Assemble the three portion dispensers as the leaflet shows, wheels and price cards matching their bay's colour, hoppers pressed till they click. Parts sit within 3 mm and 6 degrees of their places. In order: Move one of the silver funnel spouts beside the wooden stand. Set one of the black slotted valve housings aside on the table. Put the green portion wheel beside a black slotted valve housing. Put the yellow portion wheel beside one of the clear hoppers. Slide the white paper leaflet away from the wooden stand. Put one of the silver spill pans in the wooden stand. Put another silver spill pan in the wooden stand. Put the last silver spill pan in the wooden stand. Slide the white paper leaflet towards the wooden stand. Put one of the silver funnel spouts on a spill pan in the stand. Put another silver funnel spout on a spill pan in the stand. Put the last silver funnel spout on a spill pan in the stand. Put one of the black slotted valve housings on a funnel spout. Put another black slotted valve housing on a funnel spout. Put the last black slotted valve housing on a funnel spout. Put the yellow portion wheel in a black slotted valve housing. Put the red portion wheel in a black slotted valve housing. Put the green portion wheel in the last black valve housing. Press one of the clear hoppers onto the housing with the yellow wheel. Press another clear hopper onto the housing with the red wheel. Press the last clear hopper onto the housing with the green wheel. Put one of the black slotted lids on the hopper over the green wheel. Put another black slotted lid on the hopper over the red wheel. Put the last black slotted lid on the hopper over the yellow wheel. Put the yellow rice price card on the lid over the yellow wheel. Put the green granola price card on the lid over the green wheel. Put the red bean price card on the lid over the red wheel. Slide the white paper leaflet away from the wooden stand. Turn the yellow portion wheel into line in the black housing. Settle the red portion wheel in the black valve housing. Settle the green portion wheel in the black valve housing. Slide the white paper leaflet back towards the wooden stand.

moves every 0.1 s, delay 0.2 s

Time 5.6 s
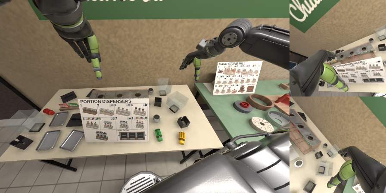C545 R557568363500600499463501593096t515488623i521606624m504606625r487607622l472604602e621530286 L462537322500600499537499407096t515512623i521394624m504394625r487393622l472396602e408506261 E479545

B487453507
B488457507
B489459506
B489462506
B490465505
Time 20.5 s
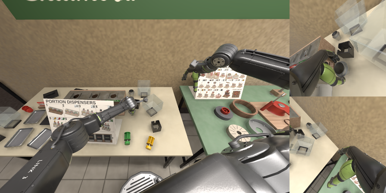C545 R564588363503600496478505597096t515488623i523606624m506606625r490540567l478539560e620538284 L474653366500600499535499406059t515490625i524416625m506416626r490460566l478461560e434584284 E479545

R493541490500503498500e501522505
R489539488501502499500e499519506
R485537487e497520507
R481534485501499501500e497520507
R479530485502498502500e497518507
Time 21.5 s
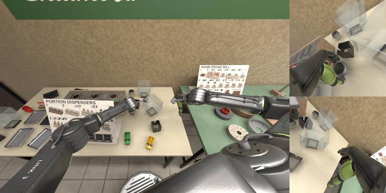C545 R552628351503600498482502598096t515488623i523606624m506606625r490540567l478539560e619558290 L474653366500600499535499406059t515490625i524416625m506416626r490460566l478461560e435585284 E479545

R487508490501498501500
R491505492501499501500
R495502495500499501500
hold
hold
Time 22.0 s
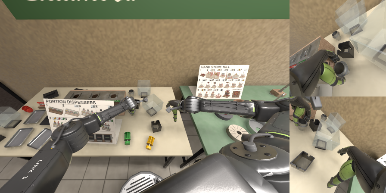C545 R544634346500600500477500597096t515488623i523606624m506606625r490540567l478539560e617562293 L474653366500600499535499406059t515490625i524416625m506416626r490460566l478461560e435584284 E479545

hold
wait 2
R500497498
hold
hold
R499497499t500501500i501499500m500499500 L500497499
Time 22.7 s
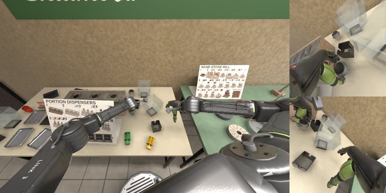C545 R543634345500600500476500597096t515488623i523606624m506606625r490540567l478539560e617562292 L474653366500600499535499406059t515490625i524416625m506416626r490460566l478461560e435584284 E479545

R498492498t500512501i500485501m500488500 L499490499
R495487497i500485501 L499480499
R484490493t500513501i500488500m500488500 L499467499
R473499488t500504500m500495500 L500458498500501500500
R464508485t500504500m500495500e480527522 L499452499500503500500e487477505
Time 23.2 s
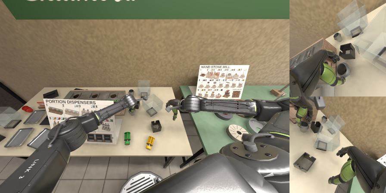C545 R540631344500600500476500597077t515500624i523590625m506594625r490540567l478539560e616563294 L474644366500600500535500406059t515490625i524416625m506416626r490460566l478461560e432581285 E479545

R461514484t500509501i500496501m500496500r500500499l501500499 L499449499500505500500e487474505
R463516485t500501500i500500501m501500500l501500500 L499446499500505499500e489473505
R470518487500500499500t500499500i500501500m501500500 L499446497500505500500e490474503
R482518491t500497499 L495448493500506500500e486474501
R492516495m500499500 L491450487500506500500
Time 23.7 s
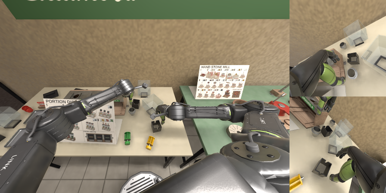C545 R523637337500600500476500597068t515506625i524588626m506590625r490540566l479539559e607576303 L474620366501600500528500404059t515490625i524416625m506416626r490460566l478461560e426570287 E479545

R498511498 L485455479499506500500
R499506499 L479461472499507500500
R499502499 L473470466500506499500
R499500498 L470478461500506499500
L468484459499506500500
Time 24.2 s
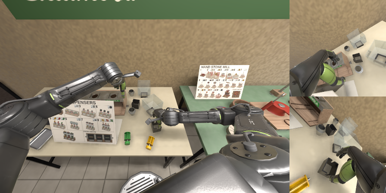C545 R520644335501600500476500597070t515504624i524589625m507590625r490540566l479539559e601583305 L466596356500600500516500401059t515490625i524416625m506416626r490460566l478461560e412559283 E479545

L468488459499505500500e460495469
L468491458499505500500
L467492457499505500500
L467495457499506500500
L467498457499506500500
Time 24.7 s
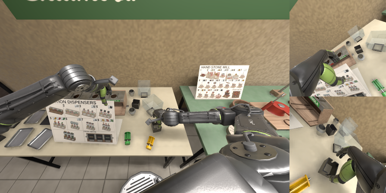C545 R520645335500600500476500597070t515504624i524589625m507590625r490540566l479539559e602583305 L449588334500600500506500400059t515490625i524416625m506416626r490460566l478461560e390556268 E479545

L467502457499505500500
L467505458499505499500
L467508458499506499500
L468511458499506500500
L469513458499505500500
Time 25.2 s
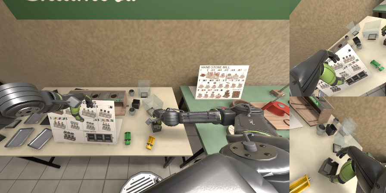C545 R520645336500600500476500597070t515504624i524589625m507590625r490540566l479539559e602583305 L430590309501600500494500400059t515490625i524416625m506416626r490460566l478461560e372559234 E479545

L469515459500505500500
L469516460500505500500
L470517460499505500500
L472516463499505500500
L474515466500505500500
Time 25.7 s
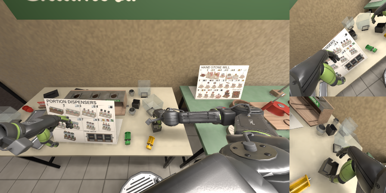C545 R520644336501600500476500597070t515504624i524589625m507590625r490540566l479539559e602583305 L415597289501600500485500401059t515490625i524416625m506416626r490460566l478461560e369557204 E479545

L478512472500504500500
L484508479500503500500e511493473
L491505487e508497484
L495502493
L498501496
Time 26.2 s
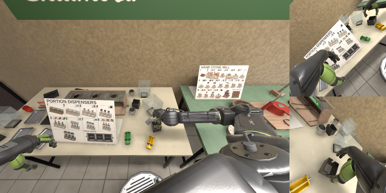C545 R520644336501600500476500597070t515504624i524589625m507590625r490540566l479539559e602583305 L403604274501600500478501402059t515490625i524416625m506416626r490460566l478461560e376549179 E479545

hold
hold
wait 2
R501500500 L502499500
hold
hold
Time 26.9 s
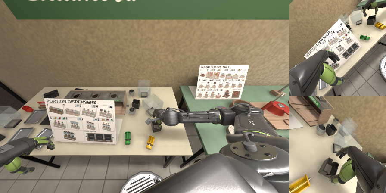C545 R520644336501600500476500597070t515504624i524589625m507590625r490540566l479539559e602583305 L402604273501600500478500402059t515490625i524416625m506416626r490460566l478461560e378548177 E479545

hold
R501506499
R501512499
R501518498500500501500
R501520498
R501518499
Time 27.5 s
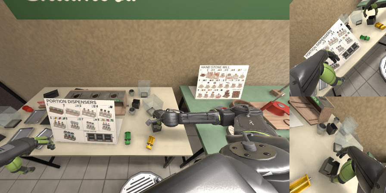C545 R520648336501600500476500597070t515504624i524589625m507590625r490540566l479539559e602585304 L402604273501600500478500402059t515490625i524416625m506416626r490460566l478461560e377548177 E479545

R500514499t500506500i500495500m500495500
R501510499
R501505500t500506500i500495500m500495500
R501502500t500505500i500495500m500495500
Rt500505500i500495500m500495500
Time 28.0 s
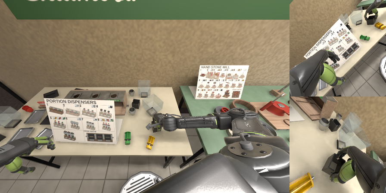C545 R520656335500600500476500597063t515508624i524586625m507586625r490540566l479539559e601588303 L402604273501600500478500402059t515490625i524416625m506416626r490460566l478461560e377548177 E479545

Rt500505500i500495500m500495500
Ri500499500m500498499
Rt501513499i500495500m500495499r500500498l500500498
Rt501522497i499491499m499491498r500500497
Rt501523497i499489499m499489498r500500497l500500497
Rt501523496i499487498m499487497r500500497
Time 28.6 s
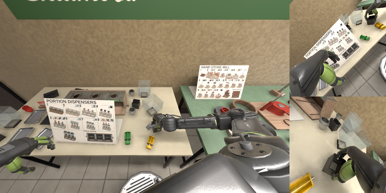C545 R521657335500600500476500597053t515513624i524581626m507581625r490540565l479539558e601588303 L402604273501600500478500402059t515490625i524416625m506416626r490460566l478461560e377548177 E479545

Rr500500497l501501498
Rr500500497l501501498
R500498500r500500497l501501498
R500490500t502523496m500488498l500500498
R500479499r500501497l500500498
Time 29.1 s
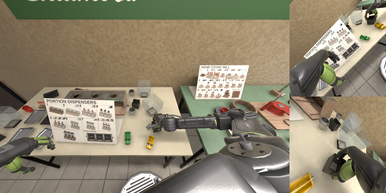C545 R521657335500600500476500597051t515514624i524580625m506580625r490540560l479540555e601588303 L402604273501600500478500402059t515490625i524416625m506416626r490460566l478461560e377548177 E479545

R501466499500501500500
R501456500t501523496l500501498e504481507
R500449499500502500500
R500446500r499501499
R501446502500502500500
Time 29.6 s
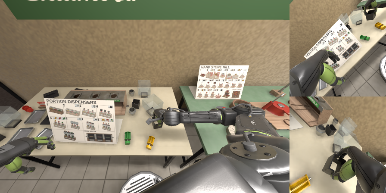C545 R521641336500600500478500597051t515514624i524580625m506580625r491541557l479541552e603583305 L402604273501600500478500402059t515490625i524416625m506416626r490460566l478461560e377548177 E479545

R501447506500503500500
R501450515500503500500r500502499l500501499
R502457527500503499500
R502470540500503500500
R502481549500503500500e493493510
